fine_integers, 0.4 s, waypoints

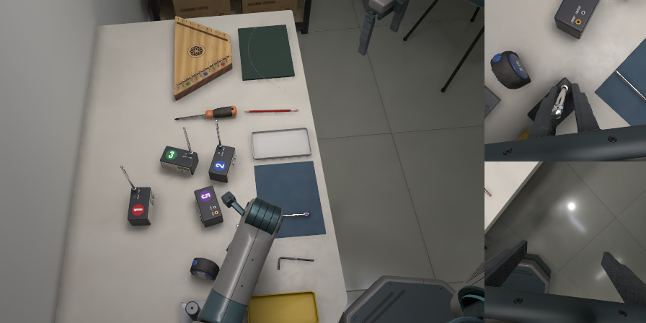R 721 -333 213, 0 0 -100, 0 -100 0, 128. L 540 344 72, 22 6 -97, 26 -97 0, 23. Camera 228 550 1126, 41 -30 -86, -64 -77 -4
72062,-33344,21270,31400,-11,-33,12800,54010,34419,7178,-30669,-3995,-3586,2262

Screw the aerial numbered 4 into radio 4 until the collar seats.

72084,-33357,21232,31407,-11,-18,12800,54603,33940,7152,-23809,-18011,-2775,2262
